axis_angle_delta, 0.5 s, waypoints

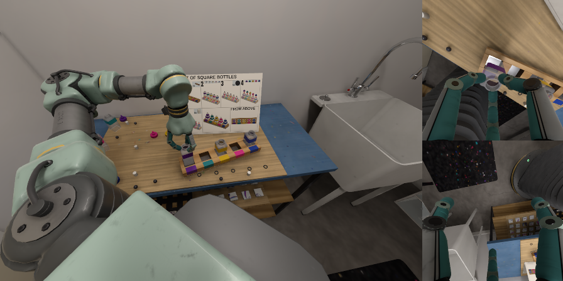R 335 -420 278, 0 0 -100, 0 100 0, 142, tips 0 -82 147, 71 41 147, -71 41 147. L 334 315 151, -3 -1 -100, 95 30 -4, 27, tips 0 20 146, 19 -11 147, -20 -11 146. Base. Head 32 47. Camera 91 42 558, 57 37 -73, 54 -84 0

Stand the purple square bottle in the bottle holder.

right position: 0.0 0.0 0.0; rotation: 0.99 -0.12 0.07 0.1
left position: -0.1 0.0 -1.6; rotation: 0.00 0.75 -0.66 0.3; gripper: 1.2; thumb: 0.0 -0.9 -0.4; index: -1.3 0.8 -0.7; middle: 1.3 0.6 -0.6
base: 0.0 0.0 0.0
